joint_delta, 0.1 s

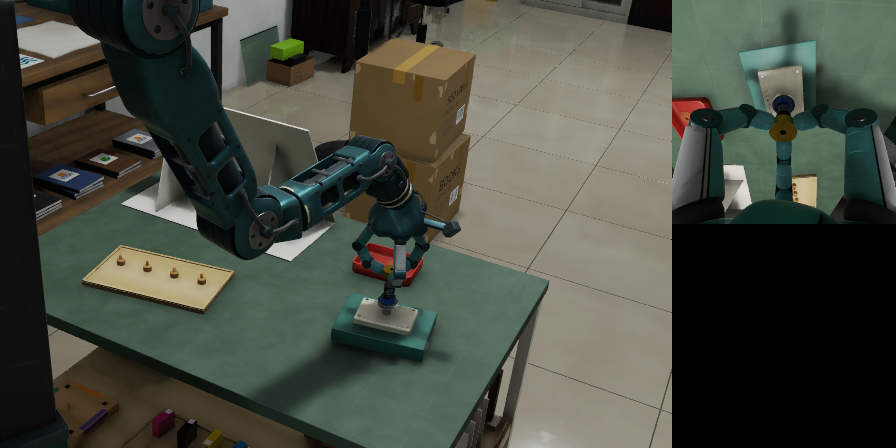R joints -11 21 79 -9 -61 -166, 561 77 116, 0 0 -100, -100 3 0, 24, tips 0 -20 135, 18 10 134, -18 10 135. Torso joints 831. Base. Camera -297 -812 871, 56 68 -47, 80 -60 7

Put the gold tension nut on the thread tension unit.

R500501480498520504485t500505497i493495495m508495495 B500500500
